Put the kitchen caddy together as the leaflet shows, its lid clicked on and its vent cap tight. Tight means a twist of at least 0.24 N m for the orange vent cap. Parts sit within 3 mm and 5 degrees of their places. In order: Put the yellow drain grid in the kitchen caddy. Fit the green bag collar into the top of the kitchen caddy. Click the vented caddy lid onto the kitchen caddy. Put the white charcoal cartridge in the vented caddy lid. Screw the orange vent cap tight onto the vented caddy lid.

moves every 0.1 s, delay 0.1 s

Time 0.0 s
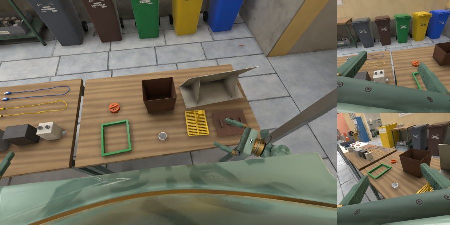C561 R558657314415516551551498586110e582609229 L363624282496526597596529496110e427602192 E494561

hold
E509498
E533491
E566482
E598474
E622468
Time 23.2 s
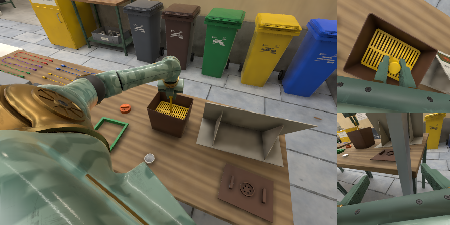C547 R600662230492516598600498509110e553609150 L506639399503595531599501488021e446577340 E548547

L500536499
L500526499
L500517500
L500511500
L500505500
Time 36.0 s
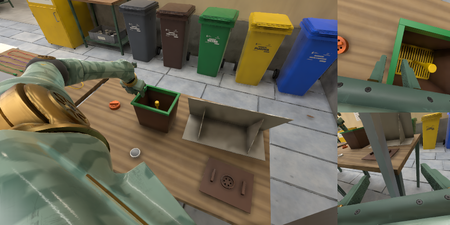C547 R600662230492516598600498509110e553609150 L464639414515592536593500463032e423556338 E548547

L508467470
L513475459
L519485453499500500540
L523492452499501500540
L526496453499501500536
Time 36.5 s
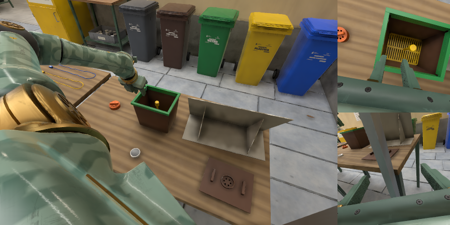C547 R600662230492516598600498509110e553609150 L471626395514592536593500462058e416536335 E548547

L529500454
L533504456
L535507458499501500500
L537510461
L538513463499501500500e516545505
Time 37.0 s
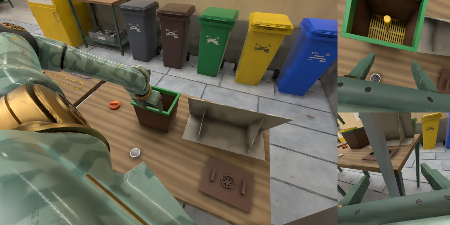C547 R600662230492516598600498509110e553609150 L489627371514593535592500461078e419547337 E548547

L539515465e522548504
L540516468499501500500
L540518469
L541519470
L540520471500501500500
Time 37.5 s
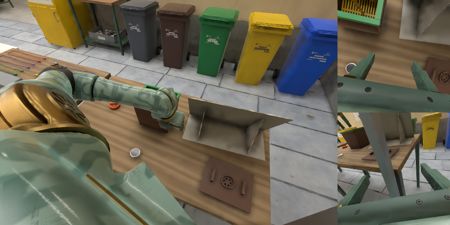C547 R600662230492516598600498509110e553609150 L511637353515593533592500460078e434574337 E548547

L541521472
L541521473
L541522474499501500500
L541522474
L541522473
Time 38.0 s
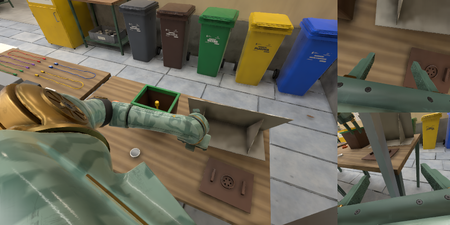C547 R600662230492516598600498509110e553609150 L534649338514594532591500459078e457593330 E548547

L541521473500501500500
L540521472
L540520471
L539518470
L535515472
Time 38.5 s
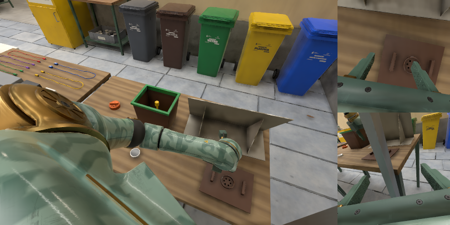C547 R600662230492516598600498509110e553609150 L557661322514594532591500459078e481602317 E548547

L526511478499501500500
L515507485
L505502494
hold
hold
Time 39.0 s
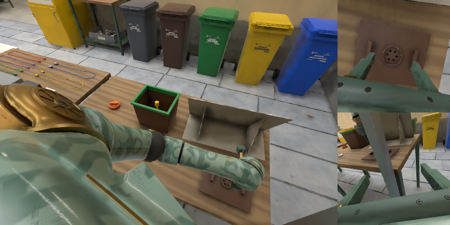C547 R600662230492516598600498509110e553609150 L567666314514594531591500458078e490603312 E548547

hold
L502515505500499500500
L503529509501498500500
L503530507
L501525503500499499500
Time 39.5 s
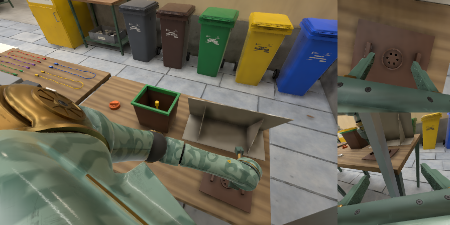C547 R600662230492516598600498509110e553609150 L568674316513594532591501460078e492603310 E548547

L500518500
L499512499
L499506500
hold
hold
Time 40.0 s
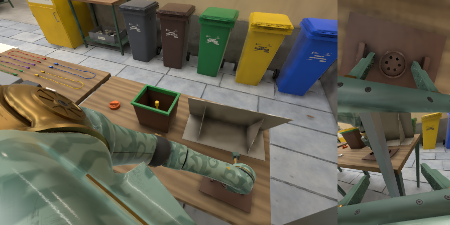C547 R600662230492516598600498509110e553609150 L568681316514594532592500460078e494603308 E548547

hold
L499499499499501501460
L499499499499501501460
L500499501500500500460
L500500501500500500490
L500498500500500500490
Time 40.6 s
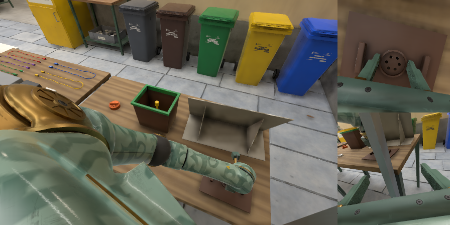C547 R600662230492516598600498509110e553609150 L567681316513594531591500459057e494603309 E548547

L500493500500500500490
L500485500
L498468501
L495453503
L491448508501499500500
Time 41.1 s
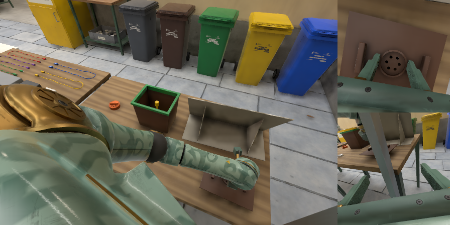C547 R600662230492516598600498509110e553609150 L566668317514594530591500459057e489602313 E548547

L488448511
L485449514
L482451517
L479454519
L476456521500499500500
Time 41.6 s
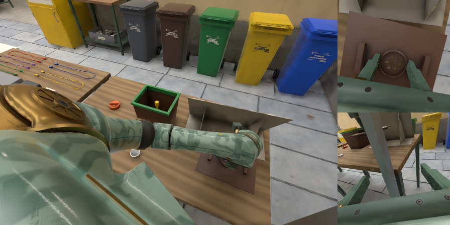C547 R600662230492516598600498509110e553609150 L558640325514594531592500460057e480599322 E548547

L474458524
L472460526
L471463527
L469465528
L466468530
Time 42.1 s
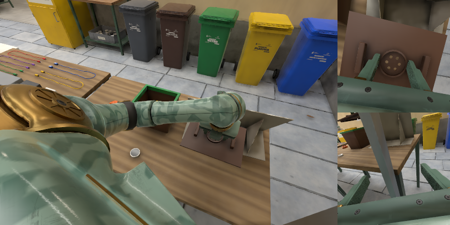C547 R600662230492516598600498509110e553609150 L542619339514594531592500460057e467589334 E548547

L465471532500499501500e466477517
L464474533e465478512
L463478533e461478508
L461482534500499500500e460478504
L460485535e459479501
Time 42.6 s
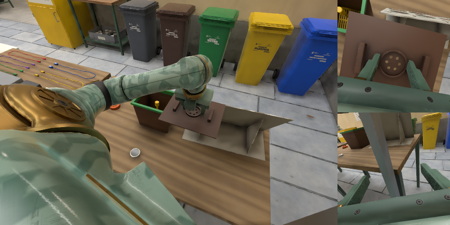C547 R600662230492516598600498509110e553609150 L521606357513594531592500461057e446577340 E548547

L460489535e461479497
L460493536e462479494
L460497535e465480492
L459501535500499501500e468482490
L459505536e473488488
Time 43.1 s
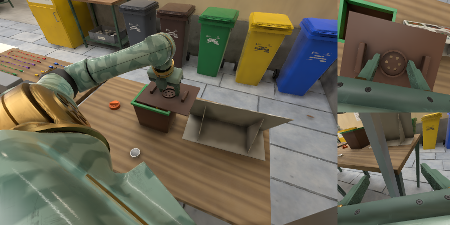C547 R600662230492516598600498509110e553609150 L499603377513594531592500461057e425566336 E548547

L460510535e480499487
L461514534501499500500e487510486
L462518533e493517486
L463523532e498519488
L465528530
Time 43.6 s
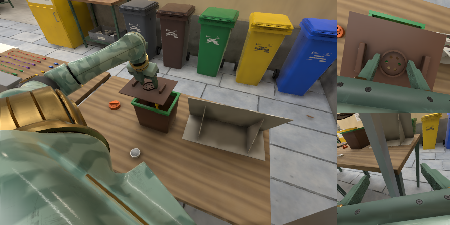C547 R600662230492516598600498509110e553609150 L478612396513594532592500462057e419571329 E548547

L469533527
L473536524
L482532515
L491525508
L497515502
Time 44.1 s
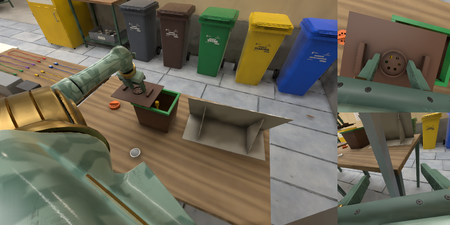C547 R600662230492516598600497509110e553609150 L465629407513594532593500462057e422578326 E548547

hold
L502500499
hold
L504499500
L522499500
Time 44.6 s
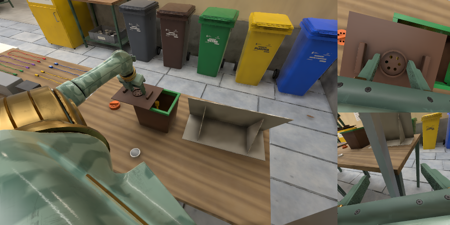C547 R600662230492516598600498509110e553609150 L465630407513594532593500462057e423579326 E548547

L541500499e524508511
L546501499e530512511
L542502500499501500500
L529504500
L516506499
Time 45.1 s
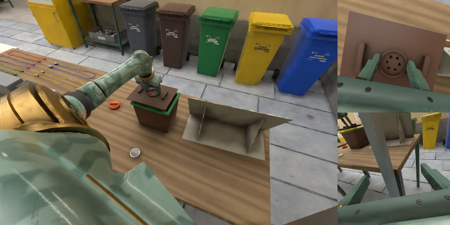C547 R599662230492516598600498509110e552609150 L486632407512594531592500462057e437584332 E548547

L507508499
L502509499
L500509500
L499509500
hold
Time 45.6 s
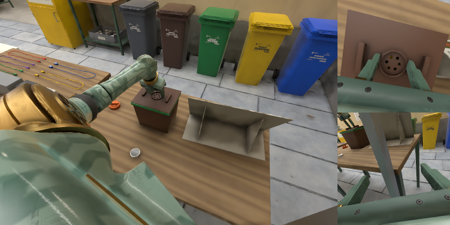C547 R600662230492516598600498509110e553609151 L488636408513594531592500462058e439585332 E548547

hold
L500506499
hold
L500505499
L499502499
L499500499
L499499498
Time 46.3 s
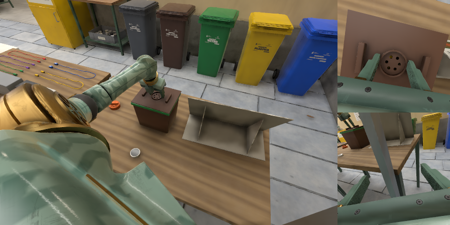C547 R600662230492516598600498509110e553609150 L487636407513594531592500462057e438585331 E548547

hold
L499500497
hold
L499501499
L500502500
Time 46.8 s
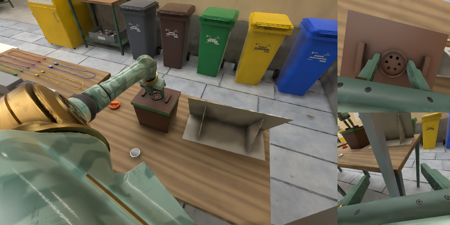C547 R600662230492516598600498509110e553609150 L487636406513594531592500462057e438585331 E548547

L500503500
L500503500
hold
hold
L500505500
L500507500
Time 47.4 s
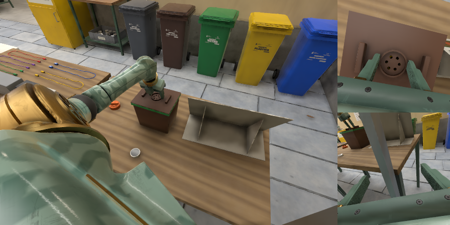C547 R600662230492516598600498509110e553609150 L487637407513594531592500462057e438586331 E548547

L501509501
L501512501
L501514501
L501514501
L500514502
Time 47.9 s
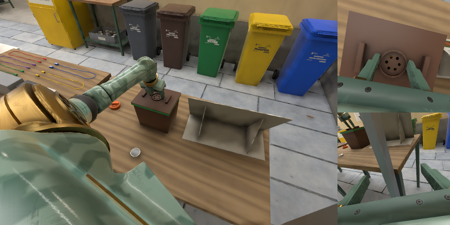C547 R600662230492515598600497509110e553609151 L487637408513594532592500462057e439586332 E548547

L500513501
L500510501
L500505500
L500500500
L500496499
hold
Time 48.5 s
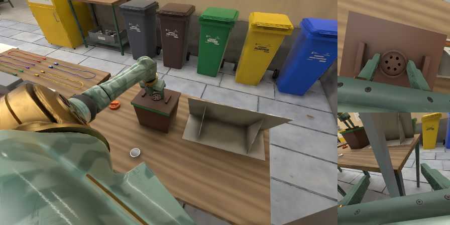C547 R600662230492516598600498509110e553609150 L487637406513594531592500462057e438585331 E548547

L500495500
L500495500501500500500
hold
hold
hold
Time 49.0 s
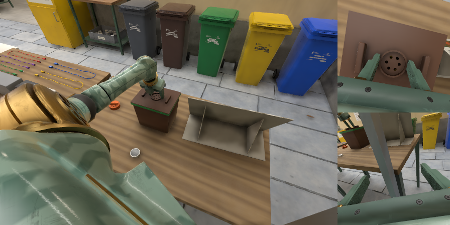C547 R600662230492516598600498509110e553609150 L487636406513594531592500462057e438585331 E548547

L500499499
L500501499500500500515
L500501499
hold
hold
L500499499
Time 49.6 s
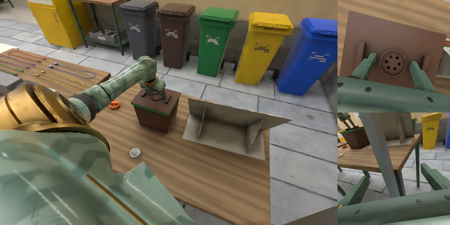C547 R600662230492516598600498509110e553609150 L487637406513594531592500462072e438585331 E548547

L500488499
L500476497e495494502
L505470482500498500500e488494499
L510472464500496500500e482494495
L507482452499495500500e477495490
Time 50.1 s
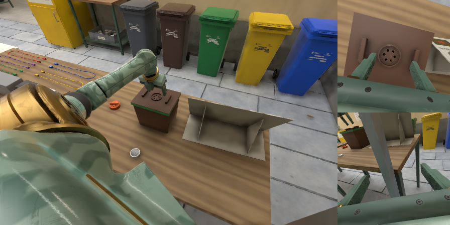C547 R600662230492516598600498509110e553609150 L490625398512594532594500465072e432582330 E548547

L502493447499494500500e476497487
L495504446499494500500e474500482
L489514448498494500500e475504476
L482523452498494500500e476508470
L478530459499494500500e478512465
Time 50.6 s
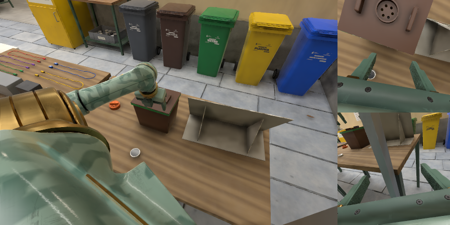C547 R600662230492516598600497509110e553609150 L486628370508594532597500475072e418584318 E548547

L474536464499494500500e480513460
L472538469499494501500e483512458
L471541474499494501500e486510460
L472542479499494500500e489508463
L473544483500494500500e493507467
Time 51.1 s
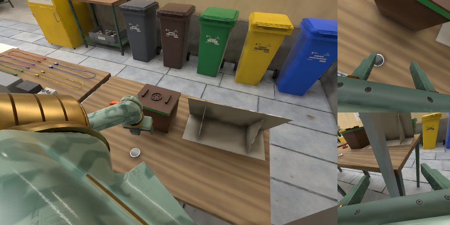C547 R600662230492516598600498509110e553609150 L471650354505595531599500487072e410590296 E548547

L475545486500494501500e497507473
L480541490500495500500e502508481
L488533494500497500500e504508488
L494519497
L498505499500499500500
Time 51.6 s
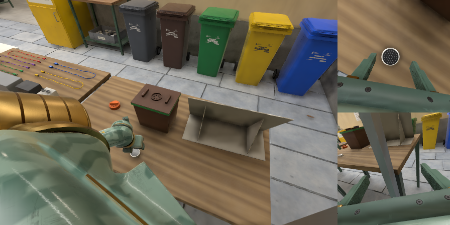C547 R600662230492516598600498509110e553609150 L462670350502595532600500494072e410593287 E548547

hold
hold
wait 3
L501499501
hold
hold
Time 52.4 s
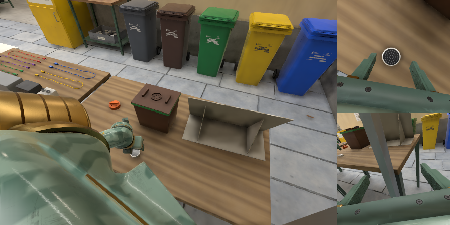C547 R600662230492516598600498509110e553609150 L462669350502595532600500495072e410593287 E548547

hold
L498511503
L496522506
L498523505500501500500
L500520501
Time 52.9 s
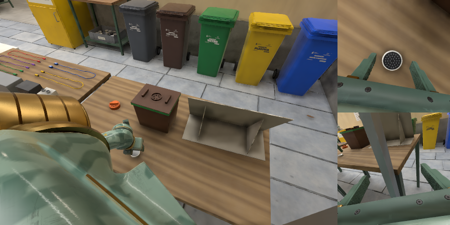C547 R600662230492516598600498509110e553609150 L461677352502595532600500494072e413595288 E548547

L500514500
L500508500e505504497
L500504499
hold
hold
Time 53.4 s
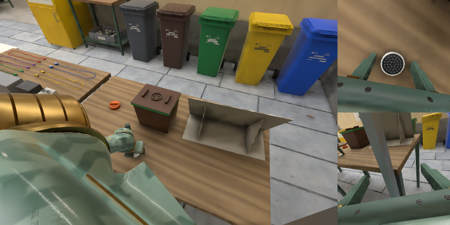C547 R600662230492516598600497509110e553609150 L461682352502595532600500494072e415597288 E548547

hold
L499499501
L499499501500500500460
L499499501500500500460
L500499500500500500460
L500500500500499500490
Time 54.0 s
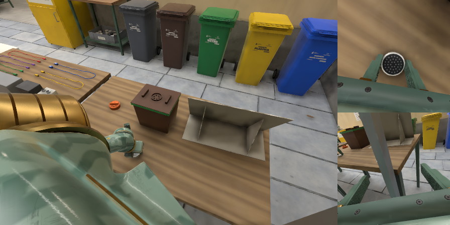C547 R600662230492516598600498509110e553609150 L461681352502595532600500494046e415597288 E548547

L500499500500499500490
L500493500500500500490
L501484500
L505468501
L510454503e490489506
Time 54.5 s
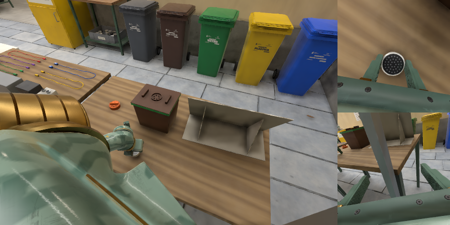C547 R600662230492516598600498509110e553609150 L462674352502595532600500494046e412595289 E548547

L516449506499501500500e494492511
L520449508e500494517
L523451511500501500500e504495524
L525452514e508495530
L525453517500501500500e512494535
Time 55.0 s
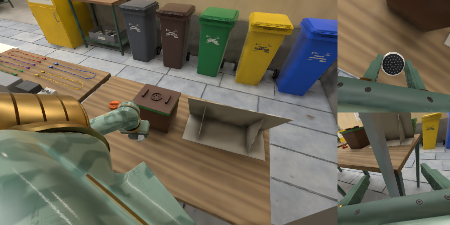C547 R600662230492516598600498509110e553609150 L473646357502595532600500493046e412591299 E548547

L525454520500502500500e514491539
L525456524e517487542
L523459528500501500500e519483542
L520463534500501500500e520482540
L517468540500501500500e522484535
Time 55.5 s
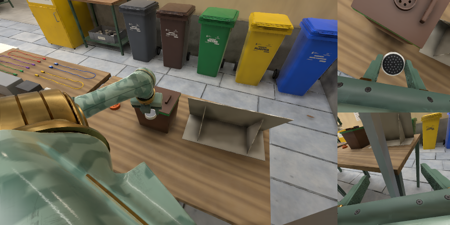C547 R600662230492516598600497509110e553609150 L486623371503595531600501490046e421583322 E548547

L512477547500501500500e524490528
L506489550500502499500e525497519
L499506550e523505510
L493519544e521510504
L493526529501501500500
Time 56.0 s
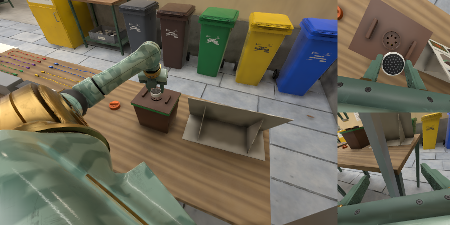C547 R600662230492516598600498509110e553609150 L487620398504595530599500489046e435582332 E548547

L495525515
L497515505
L499506500
hold
hold
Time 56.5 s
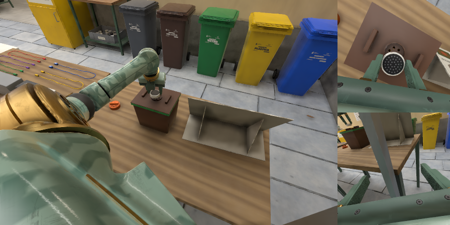C547 R600662230492516598600498509110e553609150 L486627402504595531599500488046e437584331 E548547

hold
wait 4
L501503507
L503506515
L503507513
L501508506
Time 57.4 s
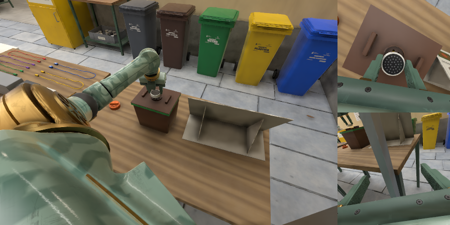C547 R600662230492516598600498509110e553609150 L487629406504595530599500488046e441585333 E548547

L500508502
L500508500
L500508500
L500508500
L500508500
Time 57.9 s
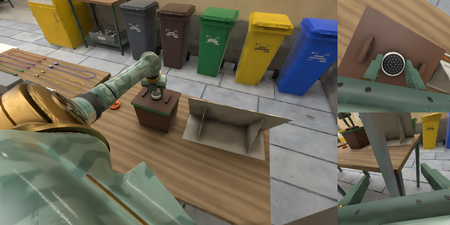C547 R600662230492516598600498509110e553609150 L487634407504595531599500488046e442586332 E548547

L500508500
L500510500
L500513501
hold
hold
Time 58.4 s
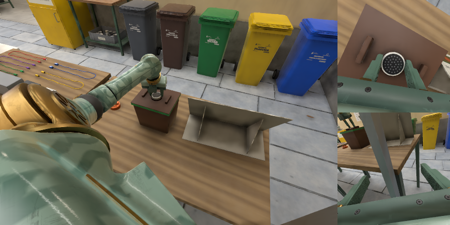C547 R600662230492515598600497509110e553609152 L487635408504595532599500488046e442586333 E548547

L500508500
L499504499
L499502499
L500500499
L500499499
